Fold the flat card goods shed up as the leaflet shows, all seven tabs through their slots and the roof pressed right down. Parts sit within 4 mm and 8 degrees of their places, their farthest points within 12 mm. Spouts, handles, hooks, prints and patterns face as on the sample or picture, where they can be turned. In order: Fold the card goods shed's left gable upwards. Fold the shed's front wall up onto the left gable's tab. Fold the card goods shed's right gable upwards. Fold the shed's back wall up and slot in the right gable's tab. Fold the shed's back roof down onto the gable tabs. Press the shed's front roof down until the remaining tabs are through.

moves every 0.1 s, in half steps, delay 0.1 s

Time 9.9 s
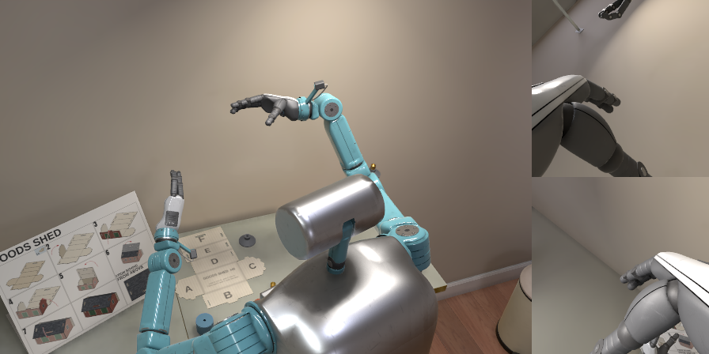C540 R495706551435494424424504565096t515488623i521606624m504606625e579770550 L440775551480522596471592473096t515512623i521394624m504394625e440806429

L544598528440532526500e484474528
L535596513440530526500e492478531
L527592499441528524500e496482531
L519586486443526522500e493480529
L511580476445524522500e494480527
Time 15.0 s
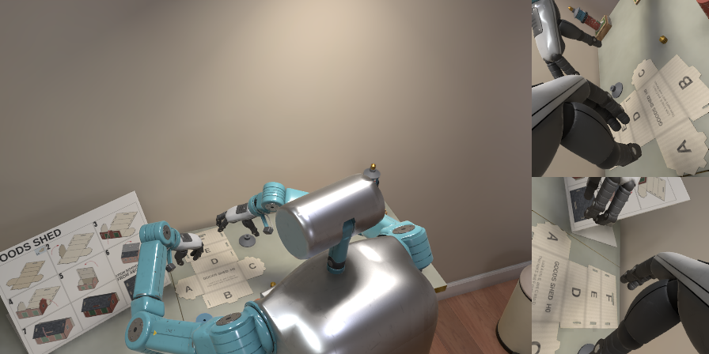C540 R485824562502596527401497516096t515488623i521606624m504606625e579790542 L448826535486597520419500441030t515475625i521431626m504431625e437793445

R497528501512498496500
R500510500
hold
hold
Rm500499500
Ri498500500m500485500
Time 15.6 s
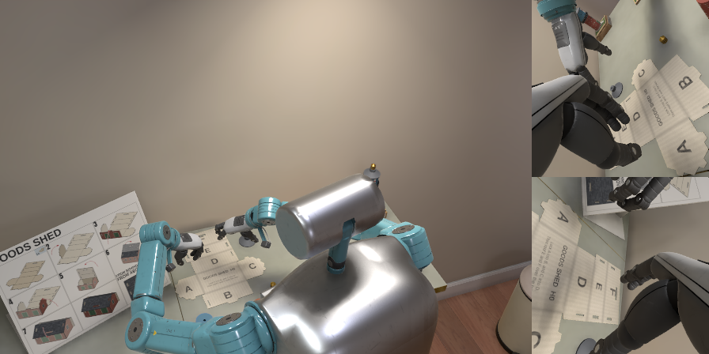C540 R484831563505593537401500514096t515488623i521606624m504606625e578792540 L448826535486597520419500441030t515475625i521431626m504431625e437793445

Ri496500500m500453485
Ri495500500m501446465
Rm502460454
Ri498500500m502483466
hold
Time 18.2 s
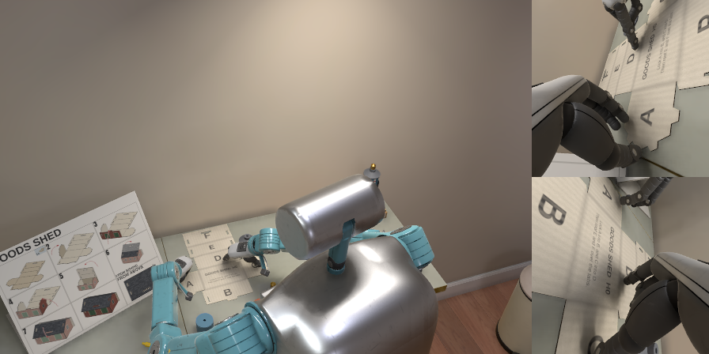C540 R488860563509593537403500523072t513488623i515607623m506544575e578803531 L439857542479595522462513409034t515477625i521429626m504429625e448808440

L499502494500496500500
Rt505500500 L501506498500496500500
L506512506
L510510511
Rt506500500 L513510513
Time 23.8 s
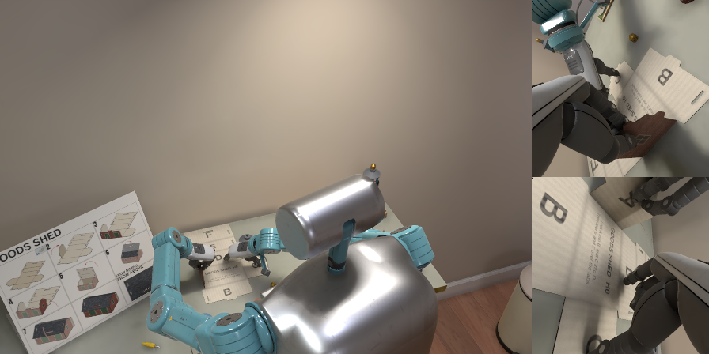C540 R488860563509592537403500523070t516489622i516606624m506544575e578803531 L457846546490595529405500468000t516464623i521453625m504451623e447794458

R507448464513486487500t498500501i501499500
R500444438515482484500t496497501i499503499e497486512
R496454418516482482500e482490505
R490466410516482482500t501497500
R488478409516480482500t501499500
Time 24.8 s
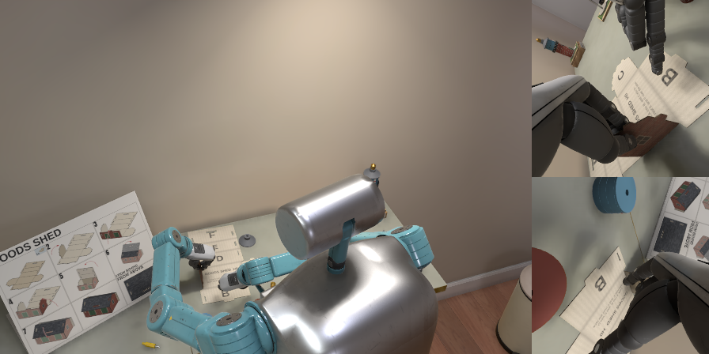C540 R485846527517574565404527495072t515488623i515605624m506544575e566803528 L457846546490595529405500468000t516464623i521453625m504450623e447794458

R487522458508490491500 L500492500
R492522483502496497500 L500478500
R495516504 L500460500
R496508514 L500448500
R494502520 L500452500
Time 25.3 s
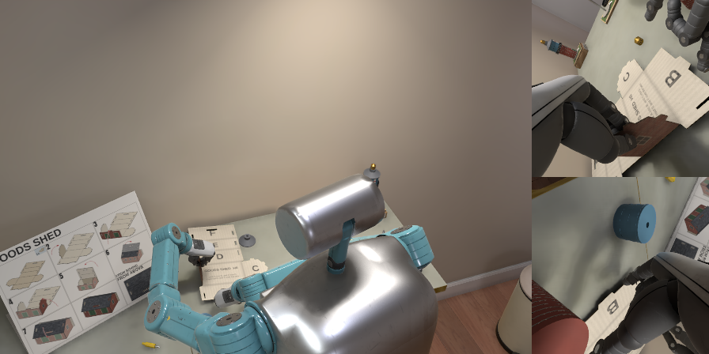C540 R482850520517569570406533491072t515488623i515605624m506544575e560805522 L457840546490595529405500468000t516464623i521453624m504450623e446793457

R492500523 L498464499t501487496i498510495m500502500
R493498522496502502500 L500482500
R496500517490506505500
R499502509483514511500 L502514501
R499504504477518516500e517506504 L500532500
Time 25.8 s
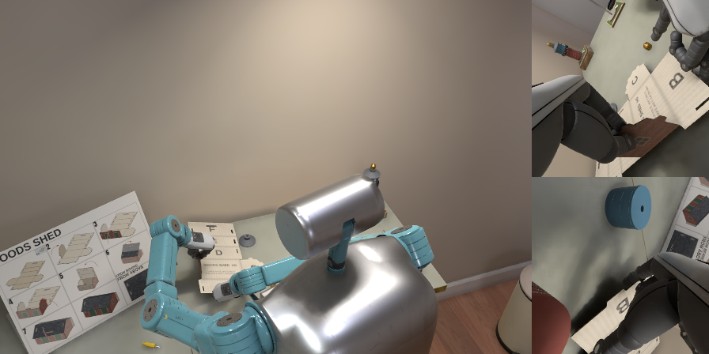C540 R481851525517573566405530492072t515488623i515605624m506544575e561804524 L457834546490595529405500468000t514464623i517453624m504450624e444791457

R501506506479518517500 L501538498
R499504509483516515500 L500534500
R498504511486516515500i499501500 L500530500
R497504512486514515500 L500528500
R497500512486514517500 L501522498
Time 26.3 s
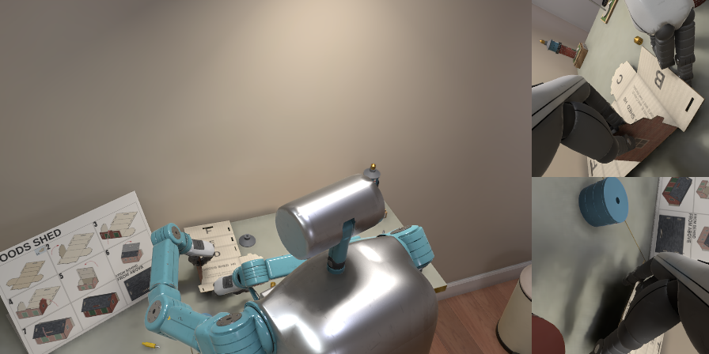C540 R481852526515585550401516503071t515488623i516605624m506544575e566806524 L457843546490595529405500468000t514464623i517453624m504450624e446793457

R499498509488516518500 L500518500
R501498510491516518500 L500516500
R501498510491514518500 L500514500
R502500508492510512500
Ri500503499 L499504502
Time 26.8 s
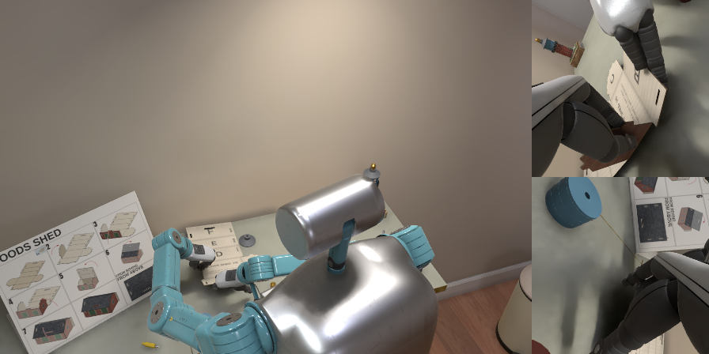C540 R480852528507592539401501515071t515488623i516604624m506544574e571808524 L457847546490595529405500468000t515464624i517452624m504451624e448795458

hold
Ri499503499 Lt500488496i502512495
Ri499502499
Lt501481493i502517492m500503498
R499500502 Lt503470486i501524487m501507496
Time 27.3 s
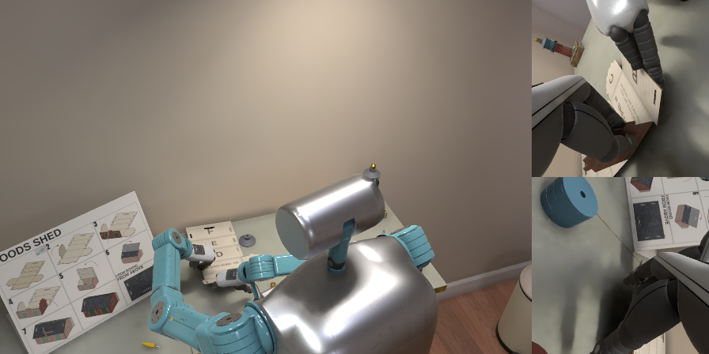C540 R480852529507592539401500516072t515488623i515606624m506544574e572809524 L457847546490595529405500468000t515464624i517452624m504451624e448795458

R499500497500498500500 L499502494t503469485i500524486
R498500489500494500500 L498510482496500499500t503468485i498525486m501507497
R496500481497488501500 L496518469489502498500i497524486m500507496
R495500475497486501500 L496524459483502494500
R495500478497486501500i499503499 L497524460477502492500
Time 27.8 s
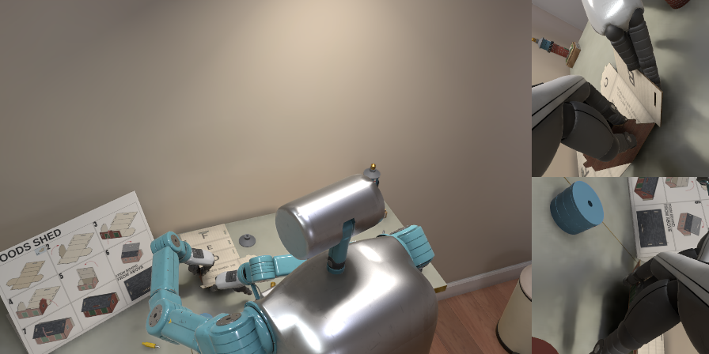C540 R479852526504592538401500510071t515488623i515605624m506544574e572809524 L456850541491596525405499468000t516463624i521453625m505453623e447796456

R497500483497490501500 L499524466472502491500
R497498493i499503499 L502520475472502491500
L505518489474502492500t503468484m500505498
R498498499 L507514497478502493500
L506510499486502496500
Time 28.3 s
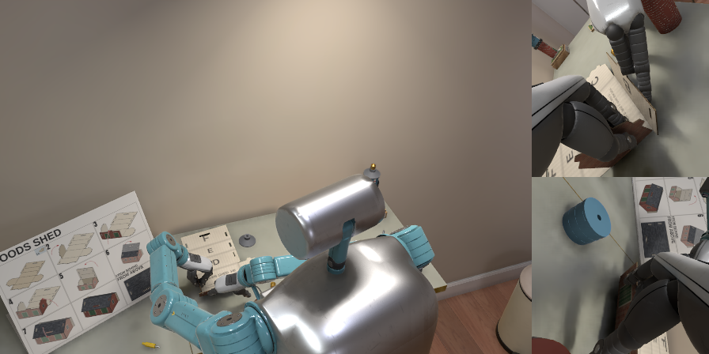C540 R479852523502593538400500505072t515488623i515607623m506544574e572809524 L457853535498600505405500470000t515464624i521453624m504454621e449792461

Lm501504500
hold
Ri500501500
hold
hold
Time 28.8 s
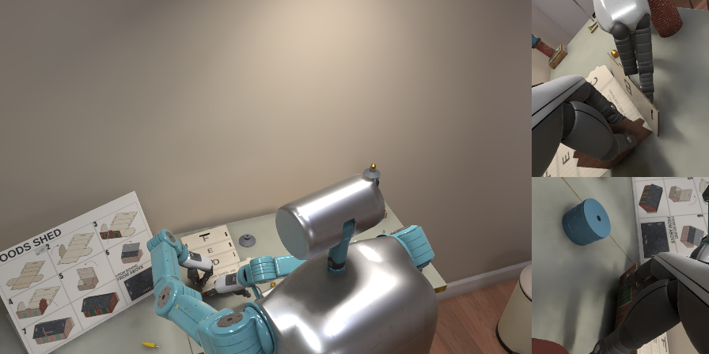C540 R479852523502593537400500505072t515488623i515606623m506544574e572809524 L457853535499600502404500470000t515463624i521453624m505453623e451789465

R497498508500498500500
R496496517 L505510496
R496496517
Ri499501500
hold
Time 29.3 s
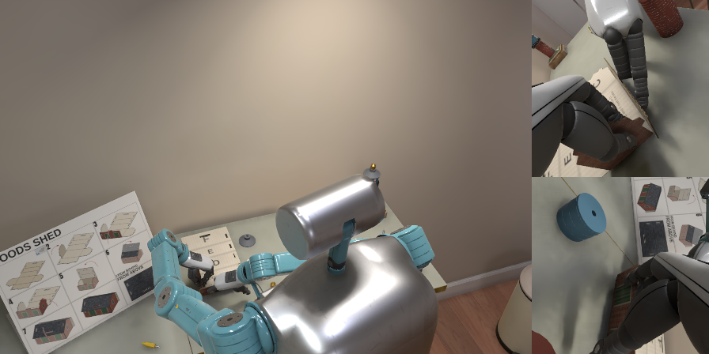C540 R478851525502593537400500503072t515488623i516606624m506544574e572808525 L457853535499600502404500470000t515463624i521453625m505453623e451789465

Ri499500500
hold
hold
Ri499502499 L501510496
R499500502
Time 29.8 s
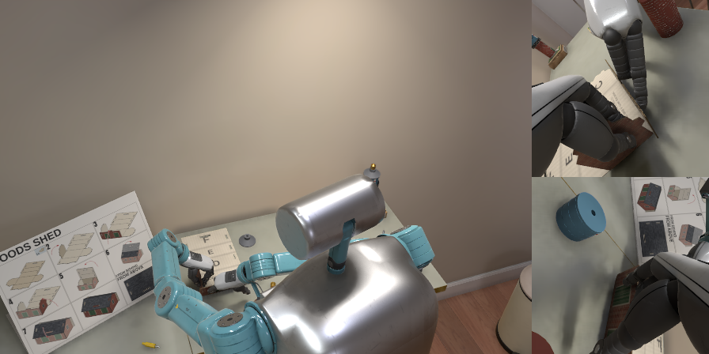C540 R478851525502593537400500504072t515488623i515605624m506544574e572808525 L457853535499600502404500470000t515463624i521453625m505453623e451789465

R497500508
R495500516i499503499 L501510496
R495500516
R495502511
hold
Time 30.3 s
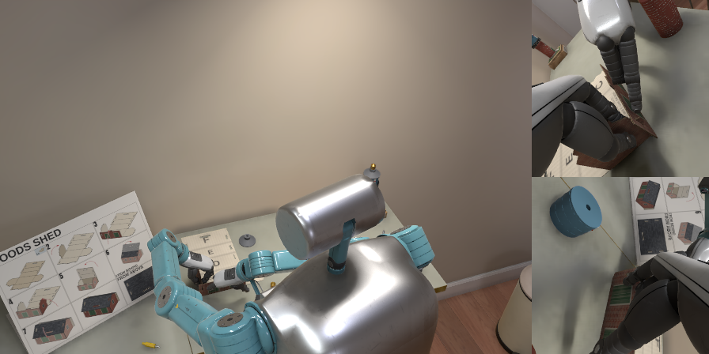C540 R478851527502593537400500503072t515488623i515605624m506544574e572807526 L457853535499600501404500470000t515463624i521453625m505453623e452789465

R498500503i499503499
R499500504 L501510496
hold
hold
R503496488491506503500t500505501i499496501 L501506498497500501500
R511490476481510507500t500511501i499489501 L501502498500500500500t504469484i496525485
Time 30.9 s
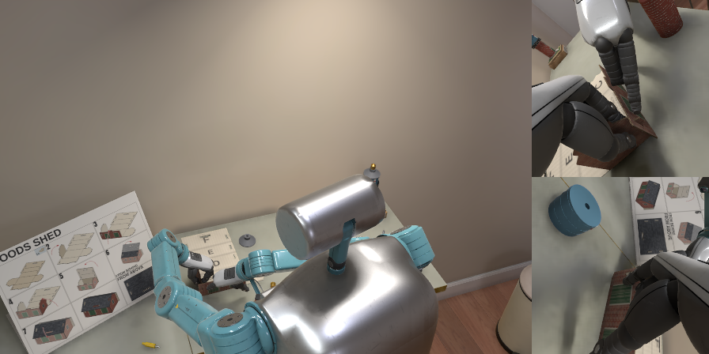C540 R477851528501593537400500504072t515488623i516605624m506544574e572807526 L457853535499600502404500470000t515463623i521453625m505453623e452789465

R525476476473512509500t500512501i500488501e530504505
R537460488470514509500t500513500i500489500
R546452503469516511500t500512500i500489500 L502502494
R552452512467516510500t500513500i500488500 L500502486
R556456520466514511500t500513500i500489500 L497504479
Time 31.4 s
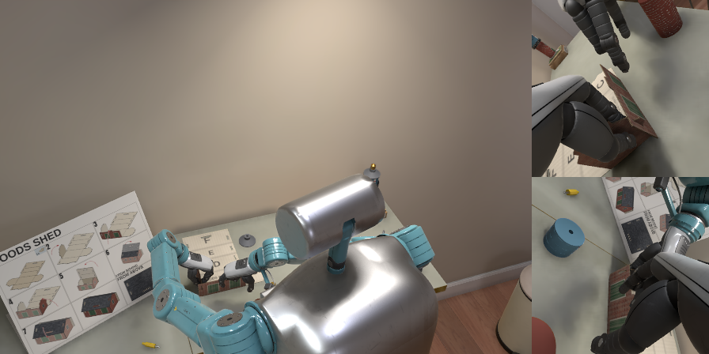C540 R486842524496599512402494517042t515507624i515586626m506544574e581808527 L457853535499600502404500470000t515463623i521453625m505452624e451790464

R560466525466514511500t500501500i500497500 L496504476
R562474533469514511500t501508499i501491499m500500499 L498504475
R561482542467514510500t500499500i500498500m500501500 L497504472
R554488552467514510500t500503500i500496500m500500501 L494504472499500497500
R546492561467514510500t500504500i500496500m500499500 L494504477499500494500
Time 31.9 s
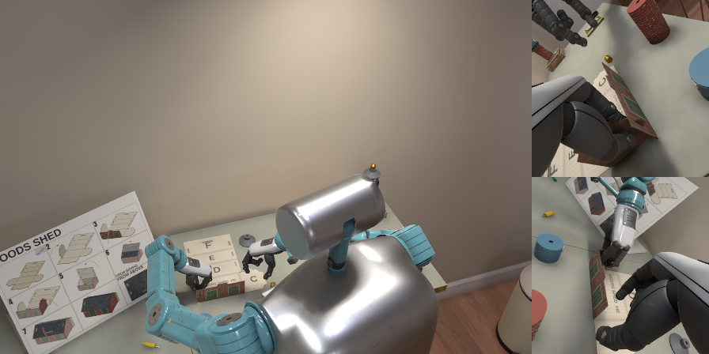C540 R501835531486598484406491532028t515516624i515575625m506544574e601804531 L456853528499600503404500471000t515463623i521453625m505452624e446795456

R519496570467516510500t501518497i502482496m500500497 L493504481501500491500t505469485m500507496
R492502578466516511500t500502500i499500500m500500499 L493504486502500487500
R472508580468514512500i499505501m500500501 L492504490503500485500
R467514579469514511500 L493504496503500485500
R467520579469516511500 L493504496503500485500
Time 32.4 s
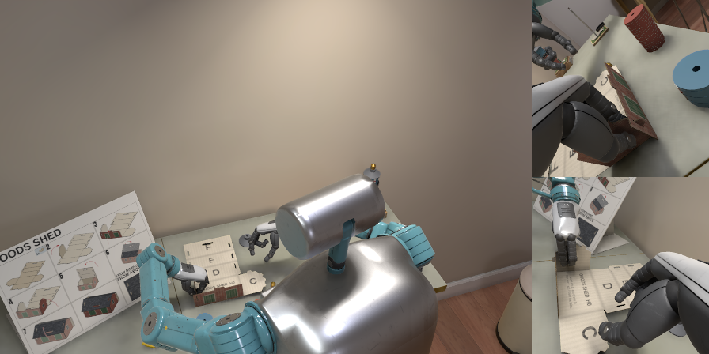C540 R501834550472587458412494546021t515521624i515572625m506543574e605801533 L455853525509599506405510471000t515463623i521453625m504451624e444797452

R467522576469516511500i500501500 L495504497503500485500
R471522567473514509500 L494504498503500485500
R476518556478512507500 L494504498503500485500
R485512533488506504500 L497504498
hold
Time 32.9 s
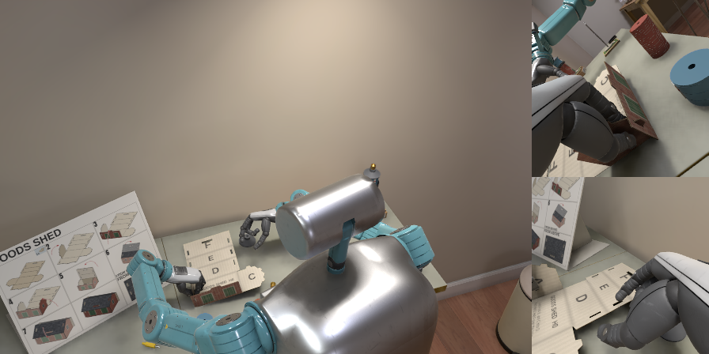C540 R493839566460571443418500557024t515520624i515574625m506543574e589801535 L453853524521597510407523471000t515463623i521453625m504451624e445796453

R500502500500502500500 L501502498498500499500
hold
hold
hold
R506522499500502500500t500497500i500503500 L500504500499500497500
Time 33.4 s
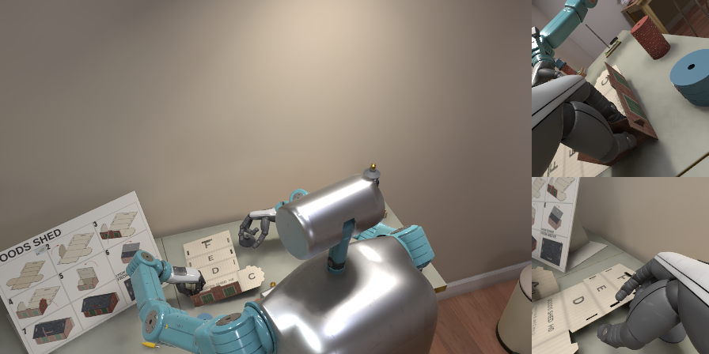C540 R493839567459571442418500558024t515520624i515574625m506543574e588801535 L453853524522597510407524471000t515463623i521453625m504451624e445796453

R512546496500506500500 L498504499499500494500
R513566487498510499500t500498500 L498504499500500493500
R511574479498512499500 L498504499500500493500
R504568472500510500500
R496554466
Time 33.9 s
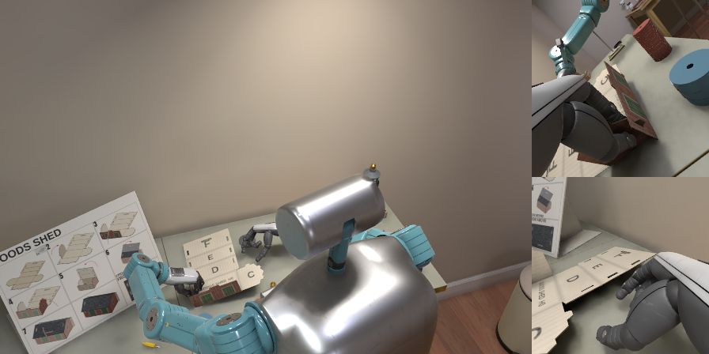C540 R496853563455571445423501563028t515517624i515576625m506543574e590806530 L453853524527596511408529472000t515463623i521453625m504451624e445795455

R486532460e505514484
R478514457500502500500 Lt504477490i497520489m500505498
R476502463 Lt501492497i499507497m500502499
R478498471 Lt500501500i500499500m500499500
R487498484500498500500 L502502501499500502500t500501500i500499500
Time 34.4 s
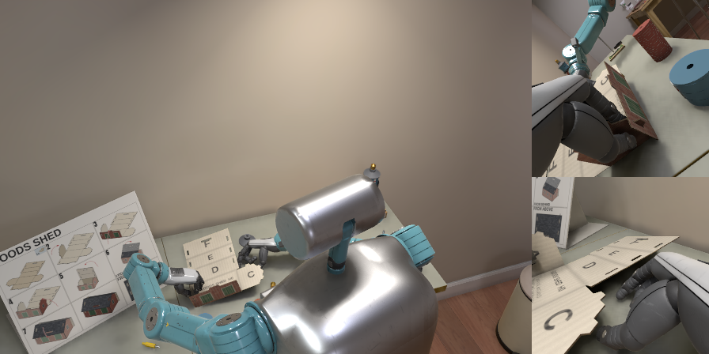C540 R491859554454571446424500565028t515517624i515576625m506543574e591810526 L453853524527596511408529472000t515464623i521453625m504451624e445795455

L503498502499500504500t500501500i500498500m500498500
R500500500500498500500 L503498502501500506500t500501500i500498500m500497500
R500500500500498500500 L504500505504500505500t500505500i500491501m500492501
R497500501500496500500 L503504507506500506500t500512500i500484500m500486501
L502506508506500509500t500515500i500481500m500482501
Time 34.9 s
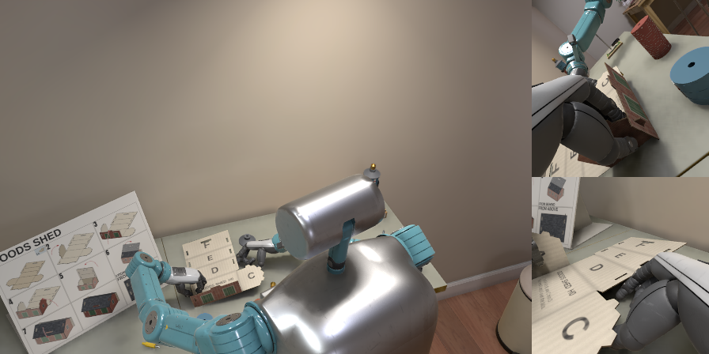C540 R490859552455571445423500564028t515517624i515576625m506543574e590810525 L453853525523597512407525472009t515468624i521446625m504444624e445796453

R500500500500498500500 L502506508508500510500t500516501i500480500m500481501
R502500501500498500500 L505504508508502510500t500510501e493504488
L505506508508502510500t500504500
R499500502500498500500 L502506508509500508500t500499500
R498500499 L502508508509500508500t500499500m500499500
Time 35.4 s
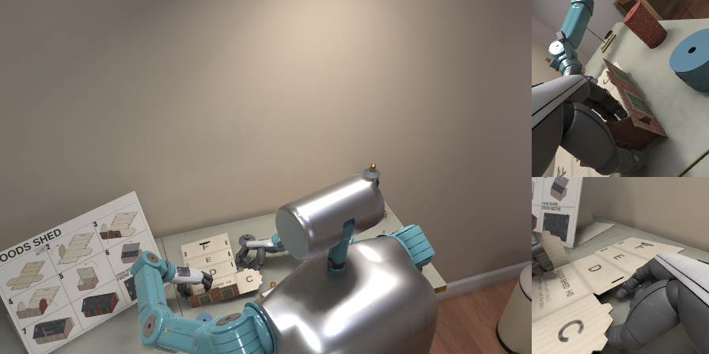C540 R490859552456571444422500562028t515517624i515576625m506543574e589810526 L454855527514597519405519474047t515485624i521423625m504423625e444798451

R498498499500496500500 L502508508508500510500
L503508507506500509500
R499500502500498500500 L504508505505500510500
R499502502500498500500 L505508503502502511500
L506510502498502513500
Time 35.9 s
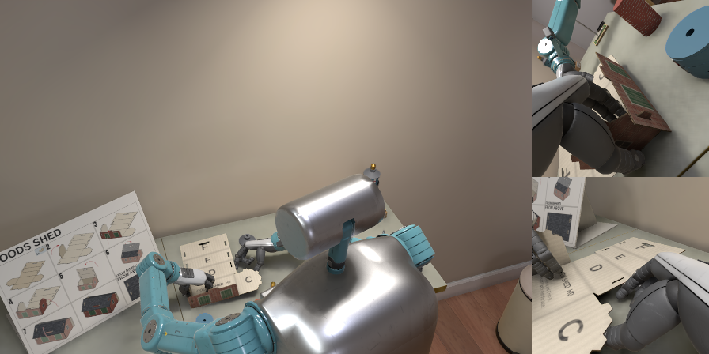C540 R490858552458571443420500560028t515517624i515576625m506543574e588810526 L454857529506597525404512475047t515484624i521423625m504422625e444800448

R498500499500498500500 L506512502497500515500
L506512502496498517500i500499500
R498498499500496500500 L504514501496500517500
L503514499495500516500i500498501
R497498501 L502512501495500511500i500497501
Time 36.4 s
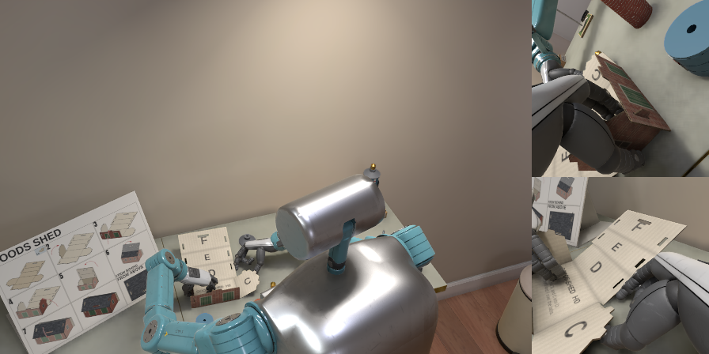C540 R490859552459571442419500558027t515518624i515576625m506543574e587809526 L455858530493597522403499476046t515484624i521424625m504422625e444800448

L500514500i500497501
Li500497501
Ri501501500
Rt500499500 Li501496501
R496498502496500495500 L500512500500500500500t500499500
R497496505488500485500 L498504499504500491500
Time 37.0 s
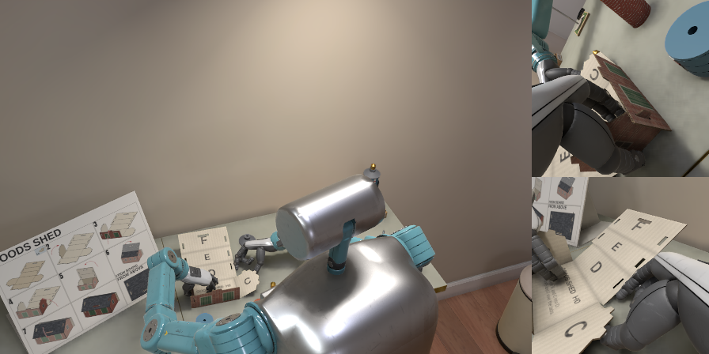C540 R490859552459571442419501558027t515517624i515576625m506543574e587809527 L455858530492597522403497476047t515485624i521424625m504422625e444800448

R497494505484502477500 L497500498503500485500i501495501
R498494503481504474500 L496498499503500485500
R499496502481504474500 L497498498503500488500
R498496503482504476500 L497496498503500488500
R496496502481502474500 L496496499503500488500
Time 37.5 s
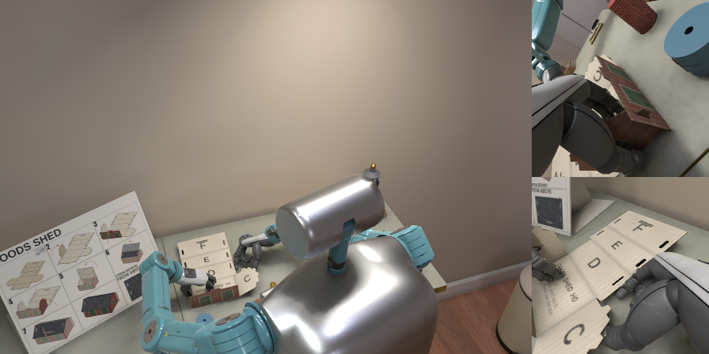C540 R490857553472568432423527558028t515517624i516577625m506543574e581804531 L455857529504597525403510476049t515484624i522419626m504422625e445800448

R492496502478498471500t500501500 L494496501504500486500i499502499
R492496502482498476500 L494498498504500486500i499503499
R494498501492498487500i499500500
R500500500498500496500 Li500501500
hold
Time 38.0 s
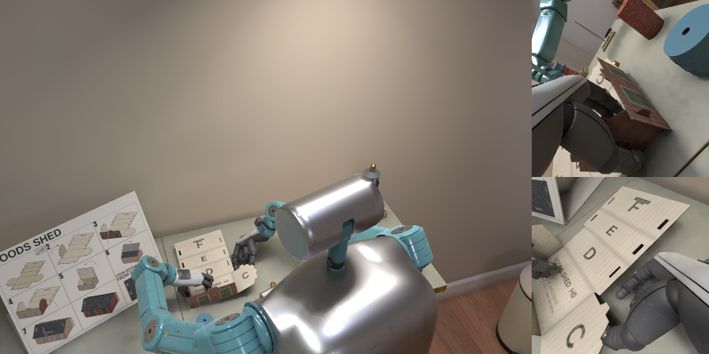C540 R488856553484562423429547553028t515517624i515577625m506543574e569797534 L454857529514595528405520477048t515484624i521422625m504422625e445800449

hold
hold
R494502498507498507500 L500500500499500502500
R491504496513498516500 L500500500
R489504495515498521500 L500500500499500502500
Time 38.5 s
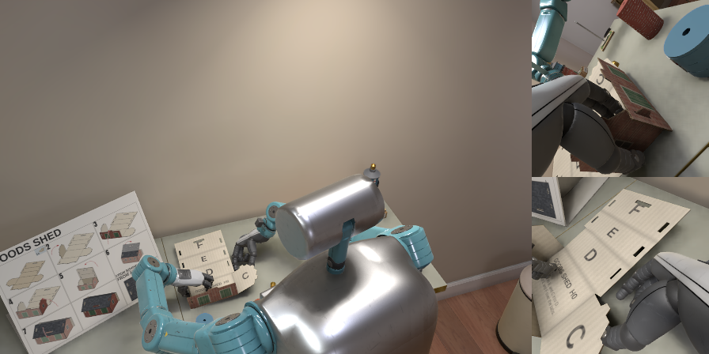C540 R488856553482564425427543554027t515517624i515576625m506543574e570798534 L454857529513595527405519477047t515484624i521422625m504422625e445800449

R488504497516498523500 L498500499499500504500
R488502497516498523500t501500500 L500502500498500506500
R491500496515498521500 L500502500498500506500
R493498496515498521500i501501500 L502502501498500506500
R493498496516498520500 L502502501498500511500t500497500
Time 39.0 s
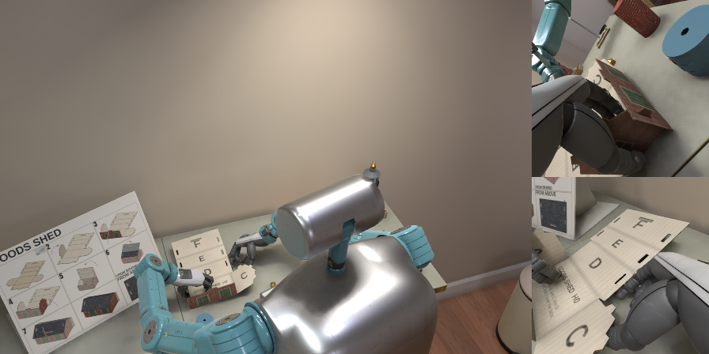C540 R485857552470569434420520557028t515517624i515576625m506543574e576803531 L453857529508596526404515476049t515485625i521422625m504422625e444800448

R496496495514500519500 L504506501495500518500
R499492494512500518500 L506510502494500524500
R501492496510500514500 L507514500492500526500t500498499
R501492498 L507516500492500523500
R500496500501500503500
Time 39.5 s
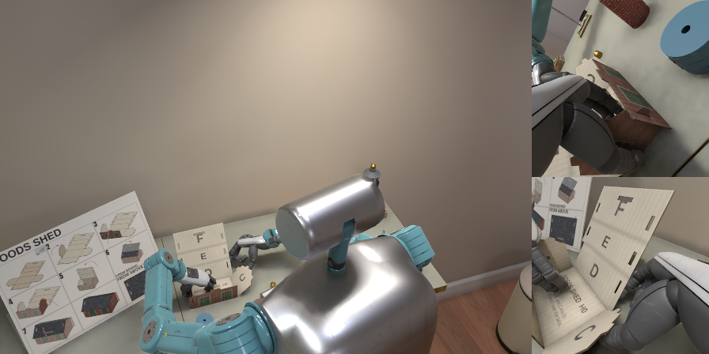C540 R484855551460571442419502558028t515517624i515577625m506543574e582808527 L454858529492597522403497476048t515484624i521422625m504422625e444800447

L501514498497500508500
Li501502501
Ri501499501 L501516498t500498501
hold
R496496499502504501500i500498500 Lt500497501
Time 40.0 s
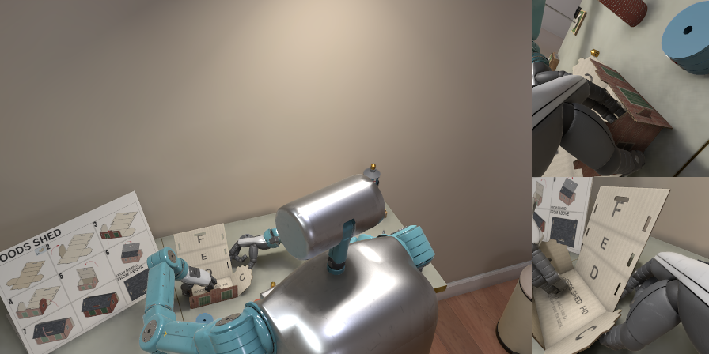C540 R484855551460571442419501558028t515517624i515578626m506543574e582808527 L454858529490597522403495476048t515485624i521422625m504422625e444800448

R491486496502512501500 Li501501500
R484480495502518501500i500498500e522502500
R483480494500522500500
R486486493500524500500
R489492491500522500500 Li502503500
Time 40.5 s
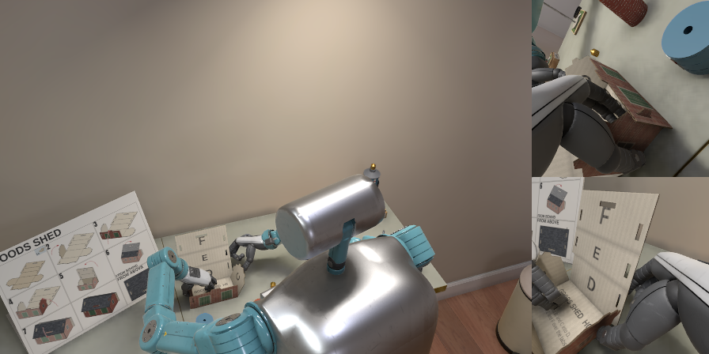C540 R481851550452571449427500569028t515517624i515576626m506543574e586809527 L454858529489597522403494476048t515484625i521421625m504422625e444800448

R493496493499518502500 Lt500497499
R495498492499514502500
Rt500500501i501499499
Lt499497500i501504500
R498502499500502500500i500500499
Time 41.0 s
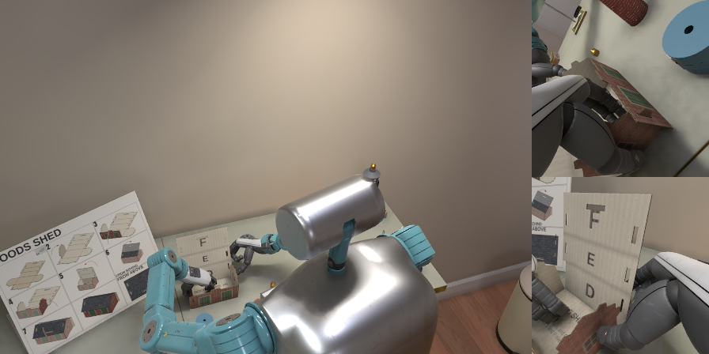C540 R479850549445571455437500577027t515517625i515576625m506543574e588812523 L454858529489597522403494476048t515484624i521421625m504422625e444800448

hold
R499500502500500500500t500500499
hold
hold
hold
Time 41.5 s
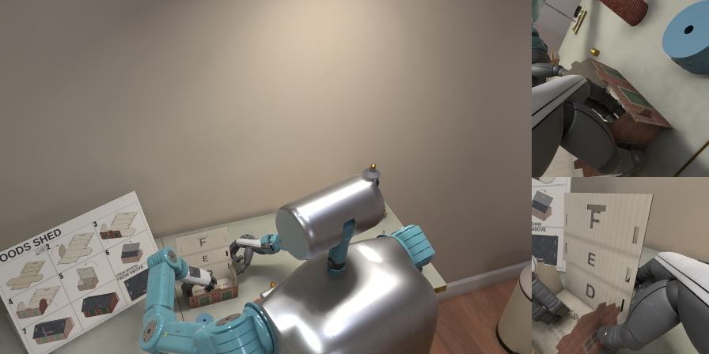C540 R479850549445571455437500578028t515517624i515576625m506543574e588812523 L454858529489597522403494476048t515484624i521421625m504422625e444800448

Li501505500
Ri500499501
R501502503
Lt499496500
Li500505500
hold
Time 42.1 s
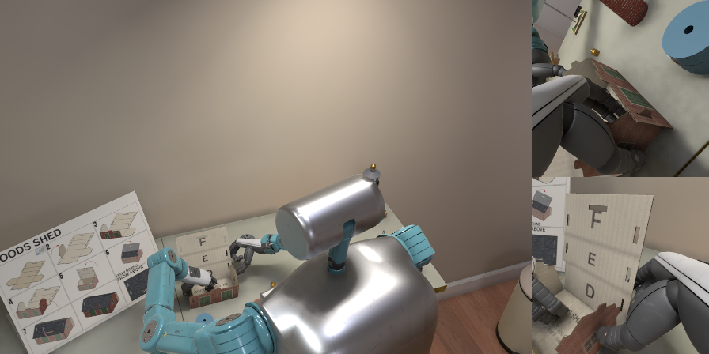C540 R479851549445571456437500578028t515517624i515577626m506543574e588812523 L454858529489597522403494476048t515484624i521421625m504422625e444800448

Li500506500
Li501506500
R499500494
R500500486
R501502479i500498499
R503502481 Lt500496500
R505502484i501499499
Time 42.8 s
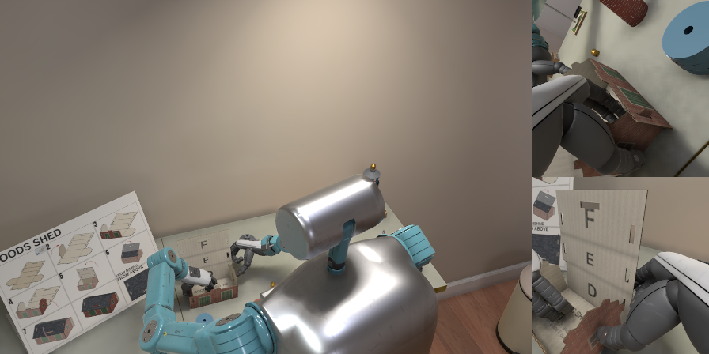C540 R480850547445571456437500578028t515517624i515576626m506543574e589813522 L454858529489597522403495476048t515484624i521422626m504422625e444800448

R505502489 Li501506500
R502502494
Ri500497500 Li501507499
hold
Rt500504500i500496500
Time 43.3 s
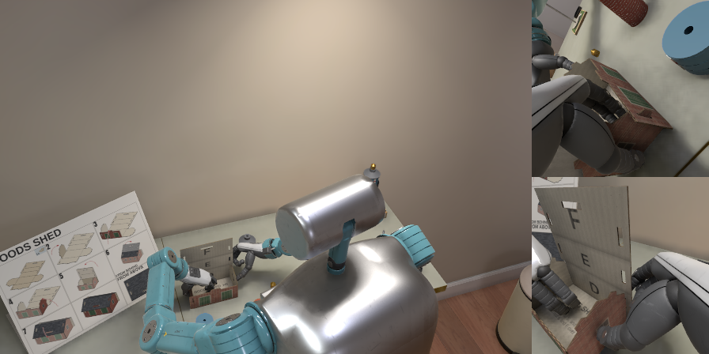C540 R480850544445571456437500578028t515517624i515578625m506543574e590814520 L454858529489597522403495476047t515484624i521422626m504422625e444800448

Rt501509499i501492499m500500497
R501502503t501507500i501493500m500500498 L499508497t500502500i501498500m500495500
R501502510t501500500i500498500m500500499 L501494496t500510500i501490501m500489500
R500498514501496498500t500492501i499505501m500500502 L499470494501498503500t501512500i500487501
R500494514504490498500t500490500i499508500 L498444492507494500500t501511500i499489500
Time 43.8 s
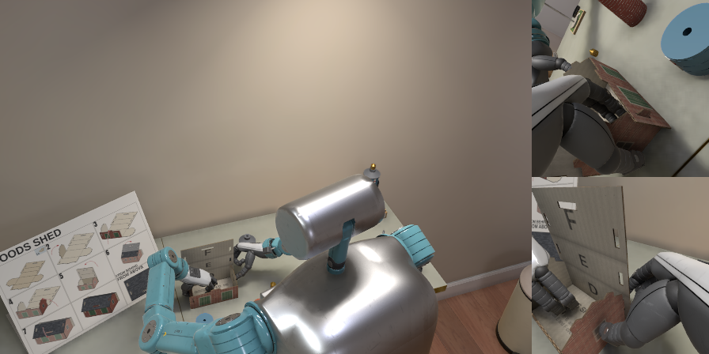C540 R481851545445571455437500578021t515522624i516574625m506543572e590814521 L454857529488597521403493476053t515487624i522422625m504417625e443800447

R501488513507484497500i500506500 L498432484514490497500t500504500i499495500e467494455
R503484514508478495500t500496500 L501430479518488495500
R501478513509474494500 L509444468519492496500t500499500
R501476510510474492500 L520470451520498499500
R498474506510474492500 L534492444519504503500
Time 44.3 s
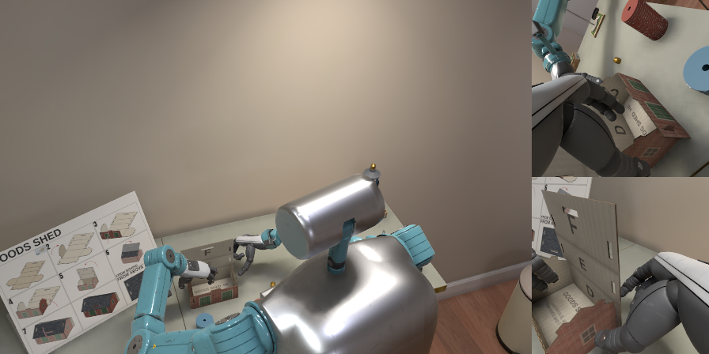C540 R481847548455575452425498566035t515512624i515581625m506543574e588808528 L455841524488594532405499469070t515496625i521411626m504412625e436800434

R498474503509474494500 L547504447518506505500
R499474502509474494500 L555520464518508505500
R499474502509474494500 L558538485518508505500
R499474502510472495500 L550548500518506505500
R497476501510472495500 L535548509518506505500
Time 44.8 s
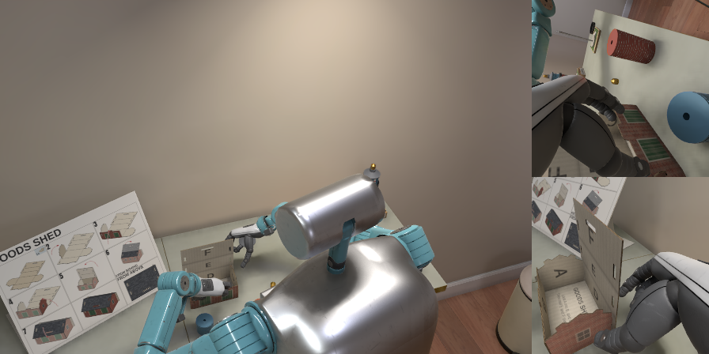C540 R482841549472582450412498547036t515512624i515581625m506543574e583801534 L467844514487587548404500473069t515495625i521411626m504412625e438805418

R497478501509476494500 L517544511517506504500
R497480501506482494500 L507538512514504504500
R498486499505488496500 L502524508509502504500
R500494500 L501510503
R500500500501498498500
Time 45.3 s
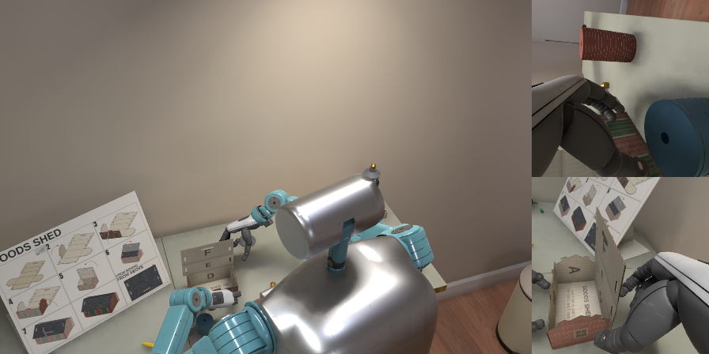C540 R482836549485586452404500528036t515512624i515581625m506543574e578796538 L472853517485579560403500477069t515495625i521411626m504411625e443810416

hold
hold
hold
hold
R504500493 L499492504499502497500
R507502486 L498484506
